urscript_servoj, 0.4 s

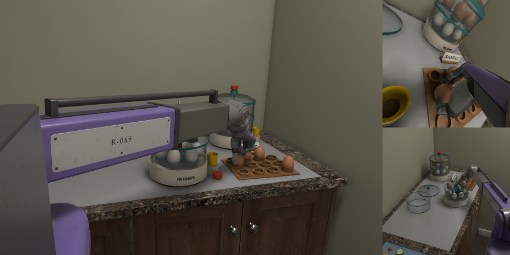R joints 57 86 200 9 -50 -15, 513 -636 41, 0 0 -100, 71 -71 0, 46, tips 15 16 122, 24 78 123, 6 77 123, -8 31 79, -18 32 70. Torso joints 698. Base. Camera -388 -167 440, 92 -29 -27, -29 -96 3
servoj([0.9878, 1.5076, 0.200, 0.1555, -0.8755, -0.2622])
rq_move(128)
set_thumb([0.015, 0.016, 0.122])
set_index([0.024, 0.078, 0.123])
set_middle([0.006, 0.077, 0.123])
set_ring([-0.008, 0.031, 0.079])
set_little([-0.018, 0.032, 0.070])
set_torso([0.698])
set_base([0.000, 0.000, 0.0000])

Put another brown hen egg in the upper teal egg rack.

rq_move(191)
set_thumb([0.015, 0.017, 0.122])
set_index([0.024, 0.069, 0.123])
set_middle([0.006, 0.069, 0.123])
set_ring([-0.008, 0.031, 0.078])
set_little([-0.018, 0.032, 0.071])
